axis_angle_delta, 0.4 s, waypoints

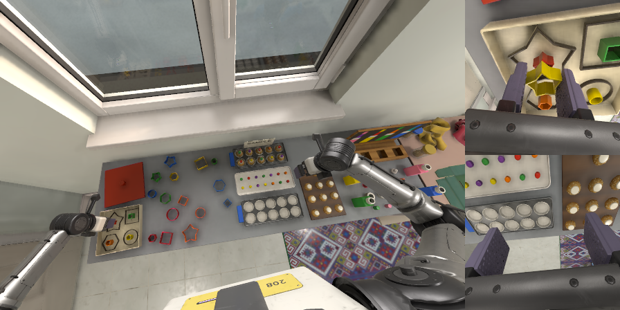R 320 -340 236, 0 0 -100, 0 -100 0, 94. L 308 549 55, 0 0 -100, -32 -95 0, 38. Head -12 69. Camera 215 -11 839, 36 -7 -93, -20 -98 0

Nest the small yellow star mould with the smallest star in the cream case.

right position: 0.0 0.0 0.0; rotation: -0.04 0.01 -1.00 0.1
left position: 0.1 -0.1 -0.8; gripper: 3.5
head: -0.1 0.0
